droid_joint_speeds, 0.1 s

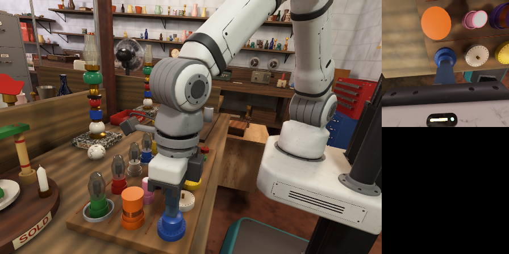R joints -64 34 100 0 47 54, 296 494 76, 0 0 -100, 18 -98 0, 0. Torso joints 384. Camera 167 747 340, 37 -86 -35, -90 -42 9

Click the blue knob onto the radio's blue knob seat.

[0.00, 0.02, 0.00, 0.00, -0.01, 0.00, 1.00, -0.002]
